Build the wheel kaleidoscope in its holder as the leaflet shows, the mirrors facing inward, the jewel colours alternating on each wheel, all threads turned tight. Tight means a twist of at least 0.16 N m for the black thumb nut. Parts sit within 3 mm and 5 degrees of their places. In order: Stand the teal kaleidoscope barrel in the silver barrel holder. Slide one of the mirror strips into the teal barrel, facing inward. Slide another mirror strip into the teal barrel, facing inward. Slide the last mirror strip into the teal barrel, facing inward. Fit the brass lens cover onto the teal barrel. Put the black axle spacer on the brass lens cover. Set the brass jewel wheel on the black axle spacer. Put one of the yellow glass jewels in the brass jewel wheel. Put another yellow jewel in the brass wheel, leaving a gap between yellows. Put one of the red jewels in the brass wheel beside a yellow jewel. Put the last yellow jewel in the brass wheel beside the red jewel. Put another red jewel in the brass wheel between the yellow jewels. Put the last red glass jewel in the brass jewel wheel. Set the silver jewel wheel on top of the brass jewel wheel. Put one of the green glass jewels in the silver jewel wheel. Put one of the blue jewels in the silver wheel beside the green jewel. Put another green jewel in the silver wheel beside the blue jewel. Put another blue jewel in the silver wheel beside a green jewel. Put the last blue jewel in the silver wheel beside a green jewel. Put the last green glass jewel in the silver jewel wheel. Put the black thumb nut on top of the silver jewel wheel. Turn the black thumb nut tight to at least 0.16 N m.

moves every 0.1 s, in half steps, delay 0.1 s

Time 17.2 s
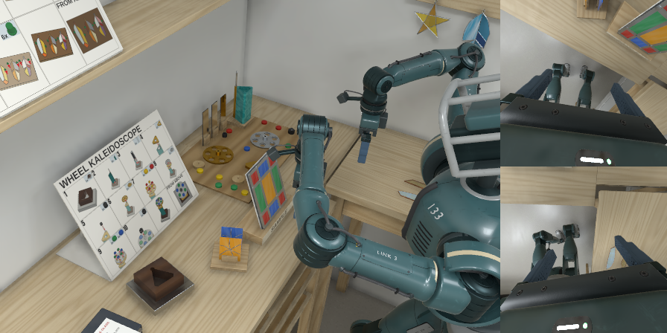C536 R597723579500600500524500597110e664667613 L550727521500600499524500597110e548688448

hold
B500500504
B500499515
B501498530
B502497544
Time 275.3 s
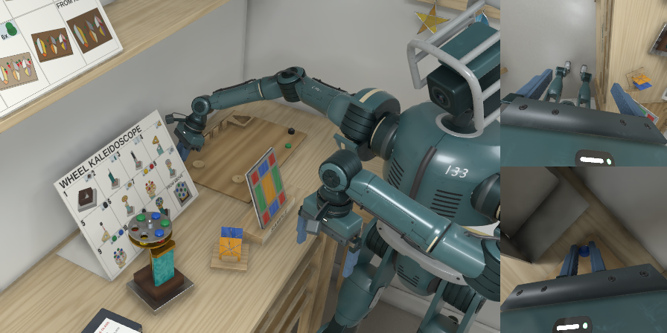C536 R461774622461589477452502588021e549694619 L553704453501600500431501573110e614665412

R559428447500516500500
R566434432500520500500
R567440422500520500500
R551442410498518500500e545456509
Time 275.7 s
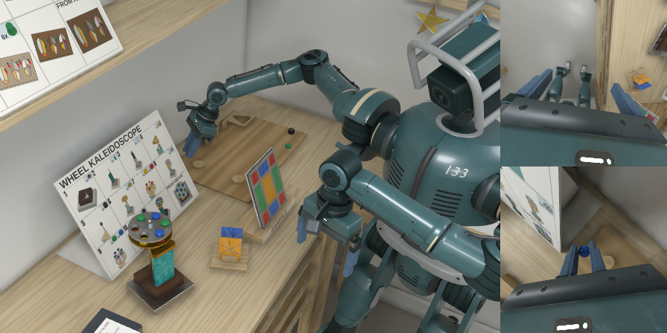C536 R472757612459589482461501592021e564683626 L553704453501600500431501573110e614665412

R531444401498518500500
R505448396498518500500
R483452393498516500500
R469456391498514500500
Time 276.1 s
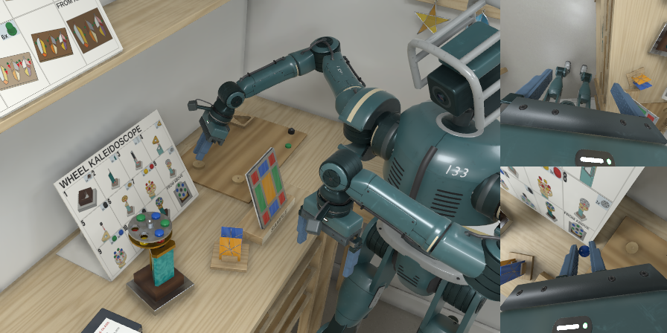C536 R479744591457589488474501596021e568674626 L553704453501600500431501573110e614665412

R463458392500514500500
R461464393500516500500
R459468391500518500500e404528454
R459474391500518502500e401534440
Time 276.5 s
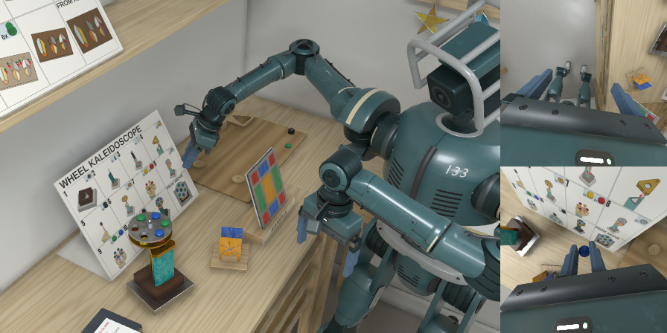C536 R471735567457590492484501599021e550676620 L553704453501600500431501573110e614665412

R457476390500516502500
R457478390500516500500
R458480388500514500500
R456482386500498502500
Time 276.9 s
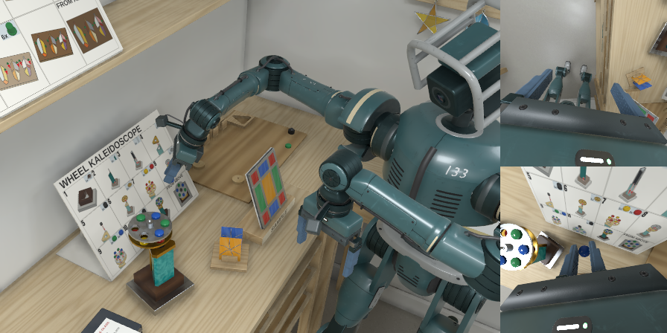C536 R462729543456590498497500600021e528683605 L553704453501600500431501573110e614665412

R456482386498482501500
R458482388498476500500
R459482393500476500500e459502409
R465486409500478502500e470496422
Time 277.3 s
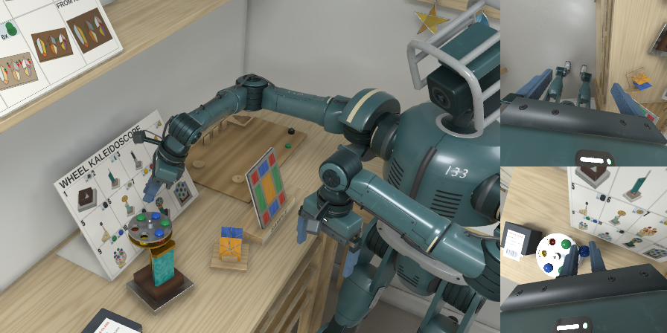C536 R452725518457590494489501599021e514687584 L553704453501600500431501573110e614665412

R473490427500480502500
R483500454500486502500
R493512480
R497514495
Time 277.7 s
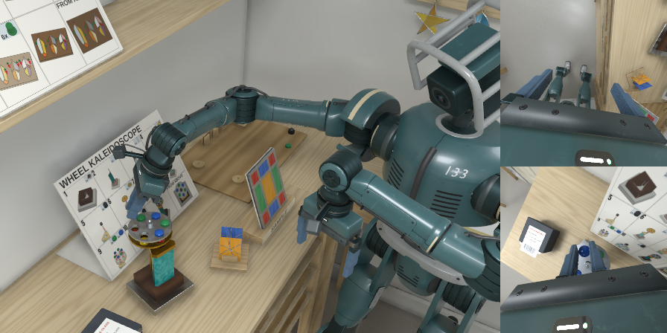C536 R446723502458590488476501597021e509687569 L553704453501600500431501573110e614665412

hold
hold
hold
hold
R502512500
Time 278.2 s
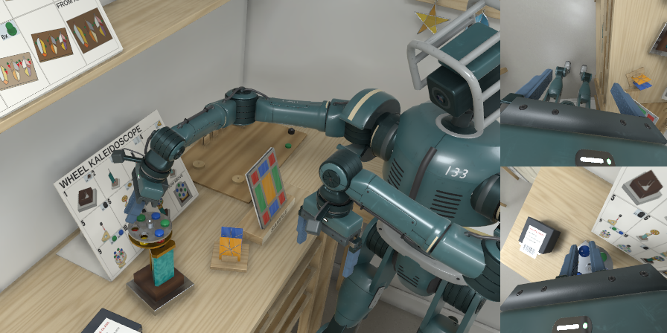C536 R445725501457590488475501597021e509688569 L553704453501600500431500573110e614665412

R506524501
R505530503
R505528503
R504522501
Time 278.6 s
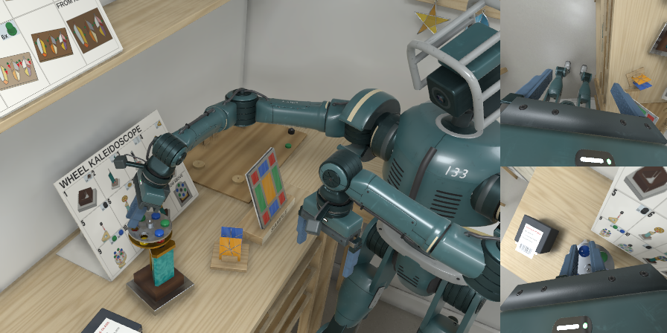C536 R446730502457590488475501597021e509689570 L553704453501600500431500573110e614665412

R502514500
R500508500
hold
hold
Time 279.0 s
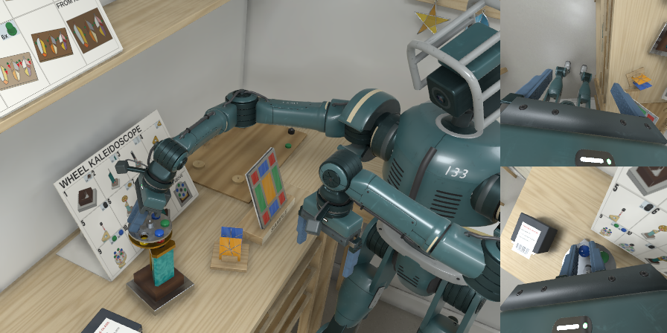C536 R446732502457590488475501597021e510690571 L553704453501600500431500573110e614665412

hold
R500500500500500500510
R500500500500500500505
hold
hold
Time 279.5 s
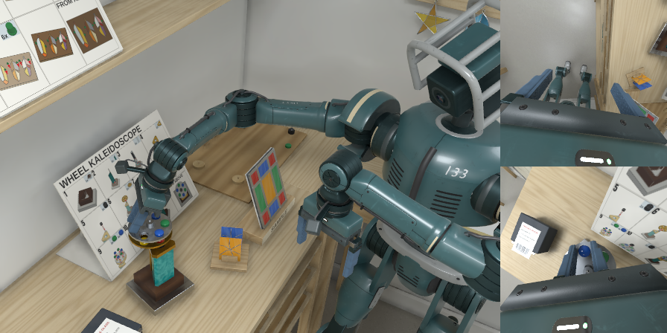C536 R446732502457590488475501597026e510690571 L553704453501600500431500573110e614665412

hold
R500498500
R500490500
R500474500
R511464523501502496507
R527464564502506490500
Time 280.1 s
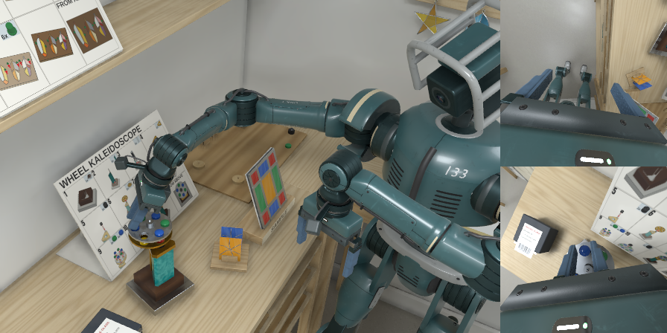C536 R447729502458590488475501597027e510689571 L553704453501600500431500573110e614665412

R537470598503508486500
R546476614502508484500
R549482619502510484500
R548484621504510483500
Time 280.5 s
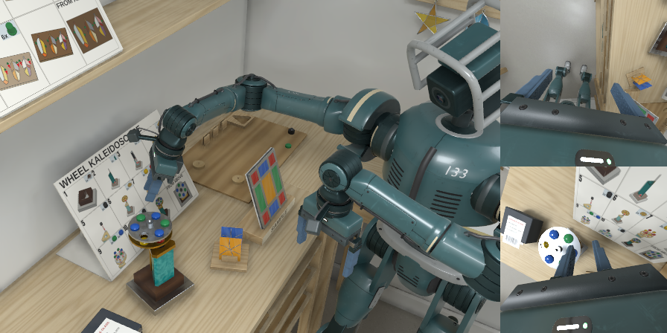C536 R456723524466594492481502598033e515686585 L553704453501600500431500573110e614665412

R549484619504510483500
R551484620504510483500
R552484620502508482500
R555486619502508482500
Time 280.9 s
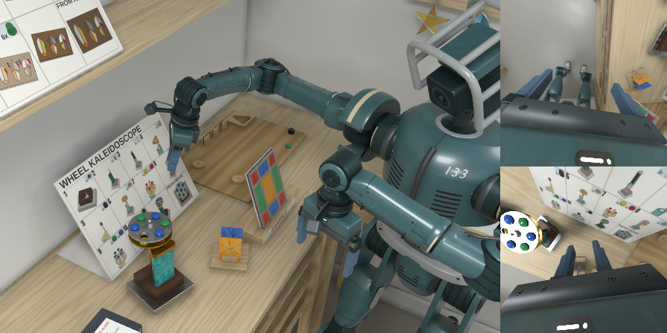C536 R467719550478597496488501599033e527683603 L553704453501600500431500573110e614665412

R558490615502510482500e569492561
R564494615502510482500
R567498612502510484500
R569500610502510484500
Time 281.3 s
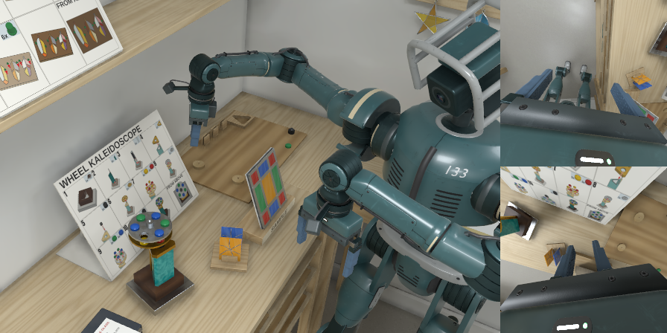C536 R481717575490599498495502600033e543680617 L553704453501600500431500573110e614665412

R572500607500510482500
R572502607500510482500
R572504607500508484500e583458521
R572504607500508484500e579452514
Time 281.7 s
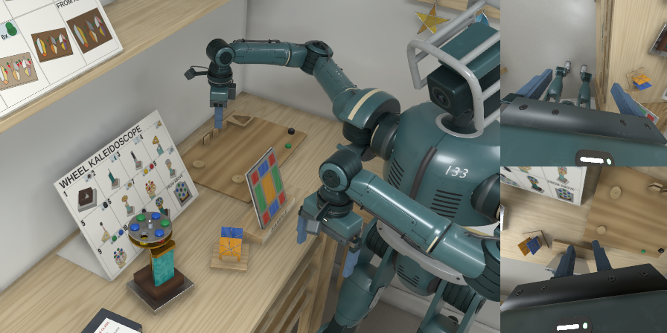C536 R497718599502600498503502600033e561677625 L553704453501600500431500573110e614665412

R573508605500510484500e568474509
R574522601500510482500e562492507
R577534596500510482500e559498504
R579546588500510484500e555506503
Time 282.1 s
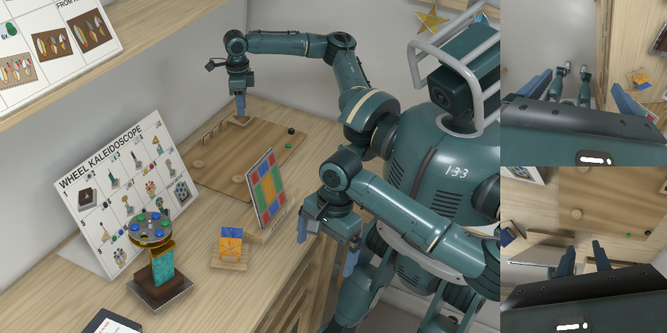C536 R513721621515599497510502599033e578671628 L553704453501600500431500573110e614665412

R580554584500510484500
R579556581498508483500
R579558579498508483500
R579558579498510485500e517492498
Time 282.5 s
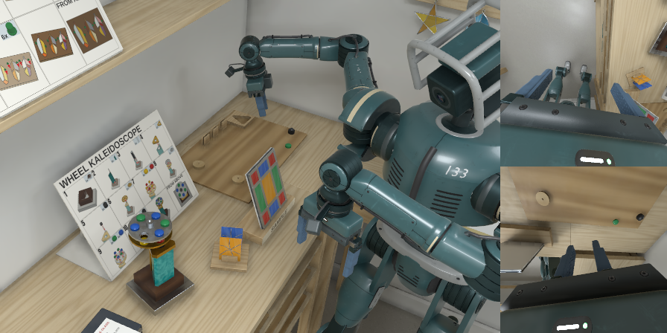C536 R531734639526596493517502598033e588672628 L553704453501600500431500573110e614665412

R579556579498510485500
R576554577500508485500
R567554568498508485500e487506501
R554550555497508487500e477508502
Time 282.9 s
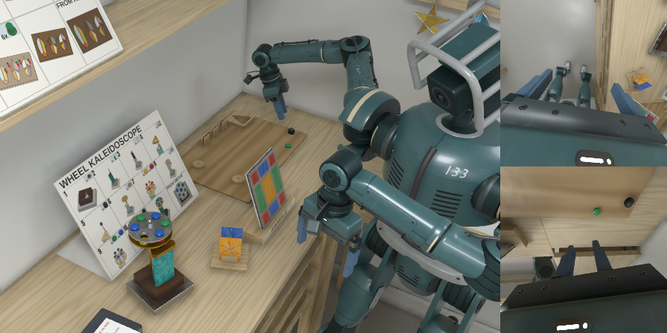C536 R549747656536592489525502597033e591673628 L553704453501600500431500573110e614665412

R538548538500504492500
R523552524501502496500
R513556516500500498500
R504562507
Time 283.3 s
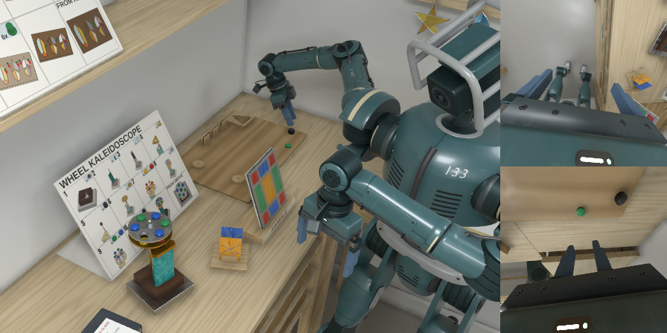C536 R556758664541590486528502596033e587677629 L553704453501600500431500573110e614665412

R500562502
R500560500
R500552500
R498536500
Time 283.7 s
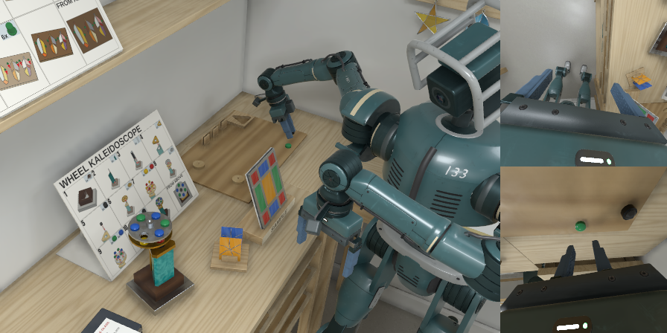C536 R557772664542590486528502596033e584686629 L553704453501600500431500573110e614665412

R498520500
R500508500
hold
hold
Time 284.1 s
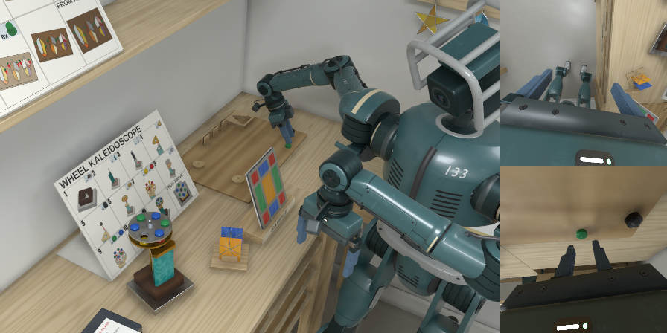C536 R557776664542590487528502596033e583689629 L553704453501600500431500573110e614665412

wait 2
R500512500
R502524500
R500524502
R500520500
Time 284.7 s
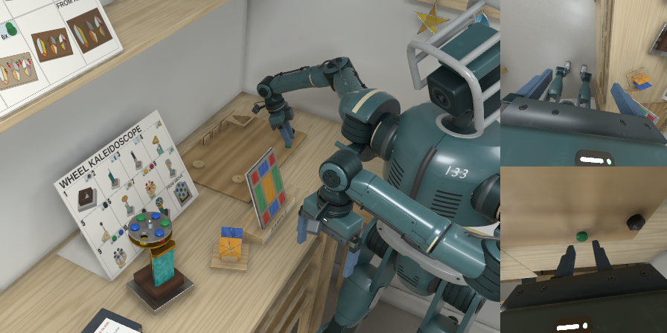C536 R557778664542590487528502596033e582691628 L553704453501600500431500573110e614665412

R500514500
R500508500
hold
hold
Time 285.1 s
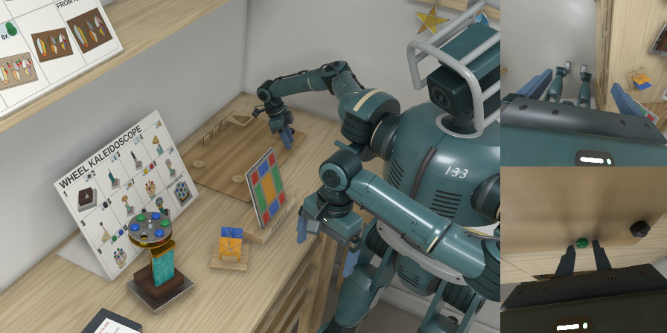C536 R557782664542590486528502596033e581694628 L553704453501600500431500573110e614665412

R500500500502500500484
hold
hold
hold
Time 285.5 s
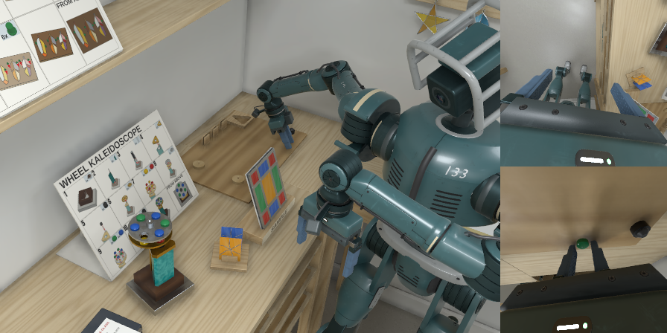C536 R557782664541590487528501596023e581693628 L553704453501600500431500573110e614665412

hold
hold
R500482500500500500494
R497464495
R482454467500506502500
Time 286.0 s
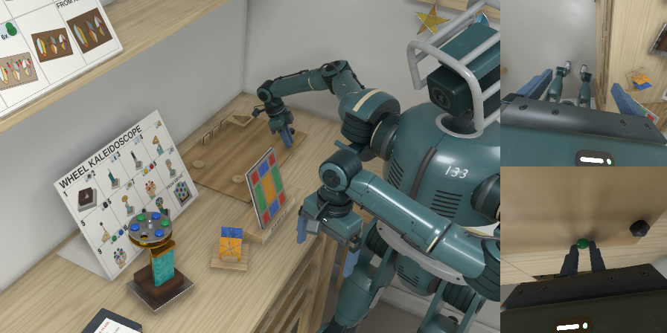C536 R557780664542590487528501596021e582692628 L553704453501600500431501573110e614665412

R463450435498512500500
R448452411498516500500
R440458401500518500500
R437460396500520500500
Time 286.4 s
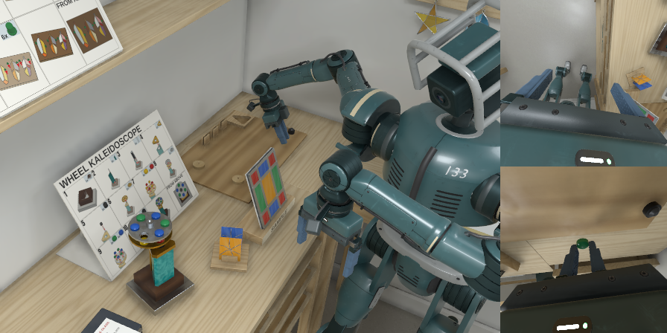C536 R549770652540590484535501594021e584684629 L553704453501600500431501573110e614665412

R437462396498520500500
R438462394498520500500
R439460396500520500500
R437460396500518500500
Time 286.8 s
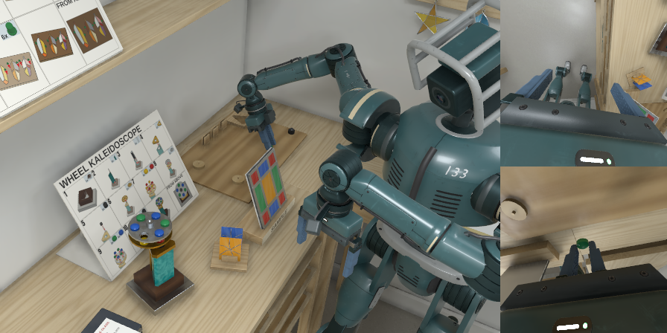C536 R535760629538590478548501588021e581679629 L553704453501600500431501573110e614665412

R437460396498518500500
R437460396498520501500e458508496
R437460396500520502500e454510493
R437460396500520500500e445502488
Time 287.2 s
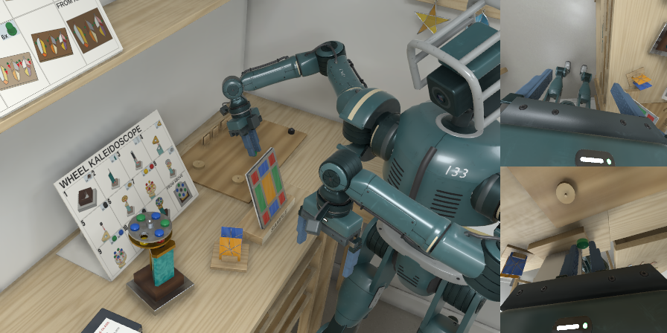C536 R521751606535590473560501580021e573679628 L553704453501600500431501573110e614664412

R439462396498520500500e440504485
R437460396498520500500e440508483
R437460396500520502500
R437460398500520502500
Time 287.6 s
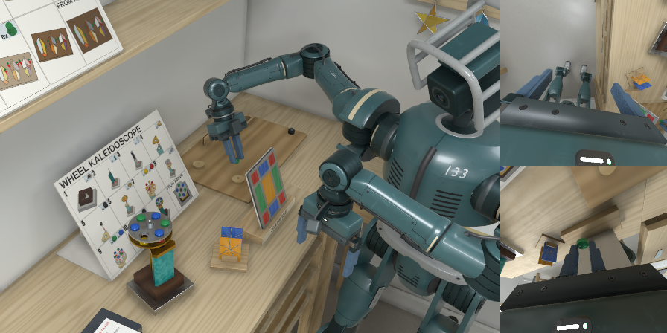C536 R507742583531590468571501570021e559680625 L553704453501600500431500573110e614665412

R437460396500520500500
R435460395500520500500
R435462395498520500500
R435468395498520501500
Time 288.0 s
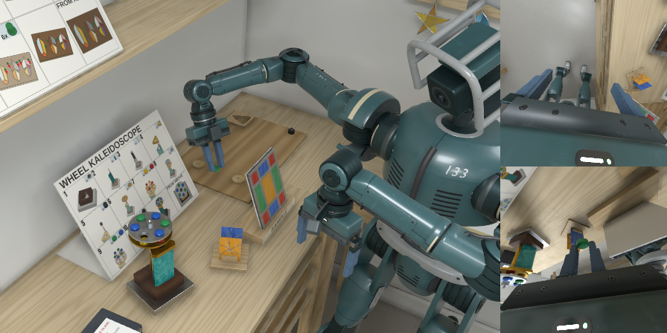C536 R493732560526590464581500559021e543681617 L553704453501600500431501573110e614665412

R436474393500520502500
R436482393500518500500
R434486391500518500500
R432490390500520502500
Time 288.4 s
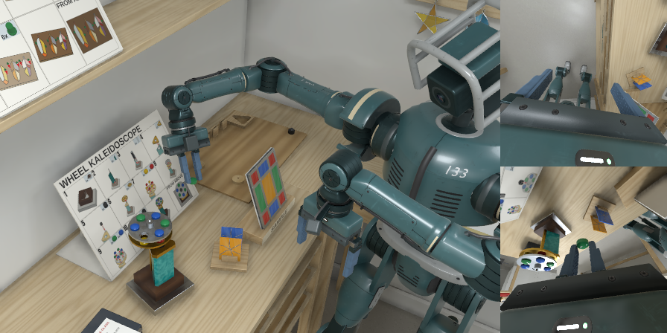C536 R479726537521589460588500547021e527683603 L553704453501600500431501573110e614665412

R432490392500520502500e442500411
R433490395500518502500e449496405
R436490400500518502500e458494403
R447494415500516502500e468496412
